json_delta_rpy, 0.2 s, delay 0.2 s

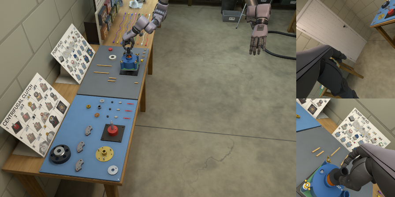R 429 -434 197, 0 0 -100, 34 -94 0, 9, tips 14 31 124, 22 65 125, 5 45 62, -12 43 56, -28 40 51. L 522 387 407, 26 20 -94, -95 24 -21, 96, tips 15 12 123, 26 -105 124, 5 -106 125, -16 -106 122, -40 -102 103. Base. Camera 1867 171 1213, -68 -21 -70, -30 95 0

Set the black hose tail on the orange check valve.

{"right": {"position": {"x": 0.2, "y": 0.2, "z": -3.1}, "rotation": {"roll": -0.4, "pitch": -0.3, "yaw": 0.0}, "grip": 0.00}}
